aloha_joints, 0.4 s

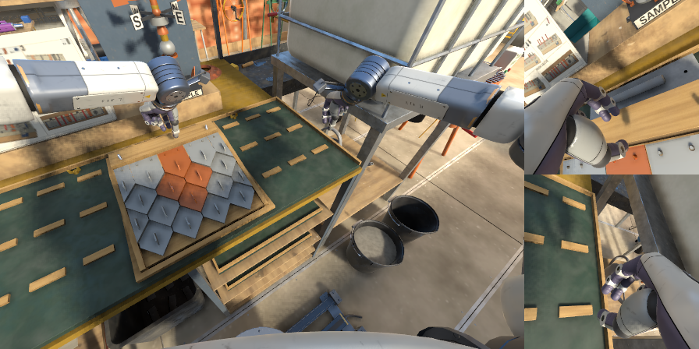R joints 95 46 -100 84 -113 57 -131, 690 -273 142, 0 0 -100, 100 -5 0, 20, tips 15 29 124, 24 64 125, 6 64 125, -10 40 66, -22 39 59. L joints 107 29 -117 84 -114 82 -80, 670 230 161, 1 8 -100, -74 -68 -6, 34, tips 15 -22 124, 23 -71 125, 6 -71 125, -10 -40 66, -21 -40 59. Torso joints 730. Base. Camera 127 -6 558, 65 -5 -76, -8 -100 0
[1.869, 0.512, -2.034, 1.471, -1.981, 1.423, -1.404, 0.36, 0.015, -0.022, 0.124, 0.023, -0.071, 0.125, 0.006, -0.071, 0.125, -0.010, -0.040, 0.066, -0.021, -0.040, 0.059, 1.656, 0.811, -1.743, 1.458, -1.968, 0.992, -2.292, 0.20, 0.015, 0.029, 0.124, 0.024, 0.064, 0.125, 0.006, 0.064, 0.125, -0.010, 0.040, 0.066, -0.022, 0.039, 0.059, 0.730, 0.000, 0.000, 0.000]

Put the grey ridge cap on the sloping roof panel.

[1.886, 0.610, -2.035, 1.474, -1.960, 1.282, -1.742, 0.36, 0.015, -0.021, 0.124, 0.023, -0.071, 0.125, 0.006, -0.071, 0.125, -0.010, -0.040, 0.066, -0.022, -0.040, 0.059, 1.655, 0.812, -1.743, 1.456, -1.967, 0.990, -2.295, 0.21, 0.015, 0.029, 0.124, 0.024, 0.064, 0.125, 0.006, 0.064, 0.125, -0.010, 0.040, 0.065, -0.022, 0.039, 0.059, 0.730, 0.000, 0.000, 0.000]
